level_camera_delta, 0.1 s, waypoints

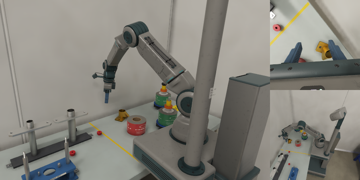R -163 479 1192, -10 99 9, -7 -10 99, 65. Base. Camera 654, 1 33 94, 100 -4 0

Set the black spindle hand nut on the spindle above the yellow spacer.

R452515477500483497500 B500500500
